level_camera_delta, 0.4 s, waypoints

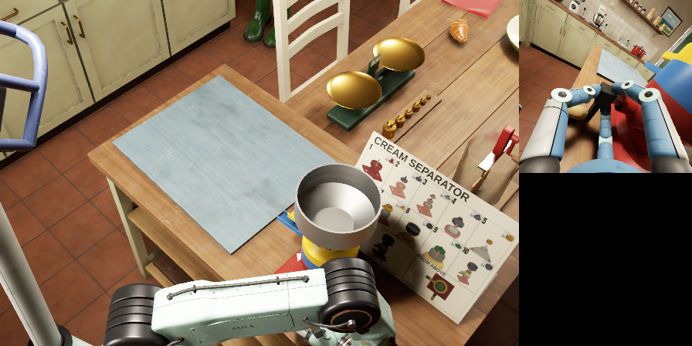R 75 1221 584, -68 4 73, 73 -2 68, 19, tips 0 -14 144, 16 9 145, -17 10 146. Base. Camera 1303, 0 78 62, 100 0 0

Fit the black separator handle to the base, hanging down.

R506500506500500500485t500504498i468493481m533491478 B500500500
